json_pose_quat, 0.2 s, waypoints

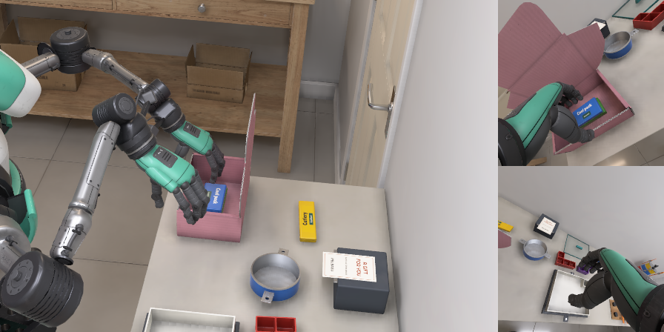R 397 -303 1184, 4 -3 -100, 78 -62 5, 62, tips 15 8 125, 21 85 125, 4 85 125, -12 85 122, -28 88 109. L 524 1 1001, 0 0 -100, -89 46 0, 67, tips 15 -6 125, 21 -88 125, 4 -88 125, -13 -88 121, -28 -90 109. Base. Camera 114 -1330 2095, 30 74 -61, 94 -34 6
{"right": {"position": [0.397, -0.303, 1.184], "rotation": [0.023, 0.900, 0.434, 0.012], "gripper": 0.062, "thumb": [0.015, 0.008, 0.125], "index": [0.021, 0.085, 0.125], "middle": [0.004, 0.085, 0.125], "ring": [-0.012, 0.085, 0.122], "little": [-0.028, 0.088, 0.109]}, "left": {"position": [0.524, 0.001, 1.001], "rotation": [0.001, 0.517, -0.856, -0.001], "gripper": 0.067, "thumb": [0.015, -0.006, 0.125], "index": [0.021, -0.088, 0.125], "middle": [0.004, -0.088, 0.125], "ring": [-0.013, -0.088, 0.121], "little": [-0.028, -0.090, 0.109]}, "base": [0.000, 0.000, 0.000]}

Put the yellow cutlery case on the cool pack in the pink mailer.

{"right": {"position": [0.398, -0.304, 1.184], "rotation": [0.022, 0.900, 0.435, 0.012], "middle": [0.004, 0.086, 0.125], "ring": [-0.012, 0.086, 0.122]}, "left": {"position": [0.525, 0.001, 1.001], "little": [-0.027, -0.090, 0.110]}, "base": [0.002, -0.010, 0.041]}
